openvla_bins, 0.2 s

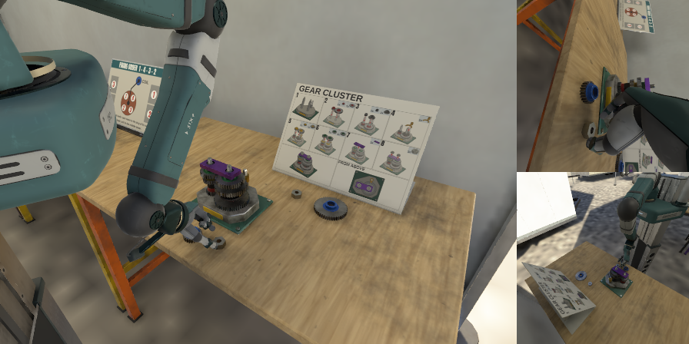R -111 150 690, 58 63 52, -19 -52 83, 26, tips 15 18 124, 15 75 125, 6 43 75. Base. Camera 529, -2 -85 -53

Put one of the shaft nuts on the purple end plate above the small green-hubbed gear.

135 136 134 128 132 131 53 128 132 128 128 125 128 128 128 128 128 128 128
